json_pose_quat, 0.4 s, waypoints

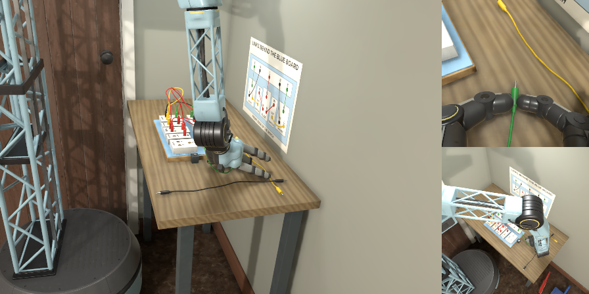R 606 -297 10, 44 56 -70, 86 -49 15, 3, tips 0 -15 158, 30 110 168, 0 11 161, -30 117 164. Camera 265 -1342 616, 24 86 -44, 97 -23 8
{"arm": {"position": [0.606, -0.297, 0.010], "rotation": [0.130, -0.783, -0.488, -0.363], "gripper": 0.003, "thumb": [0.000, -0.015, 0.158], "index": [0.030, 0.110, 0.168], "middle": [0.000, 0.011, 0.161], "ring": [-0.030, 0.117, 0.164]}}

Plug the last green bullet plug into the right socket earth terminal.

{"arm": {"position": [0.605, -0.298, 0.019], "rotation": [0.136, -0.784, -0.487, -0.361], "gripper": 0.000, "thumb": [0.000, 0.000, 0.149], "index": [0.030, 0.097, 0.175], "middle": [0.000, -0.013, 0.144], "ring": [-0.030, 0.109, 0.170]}}
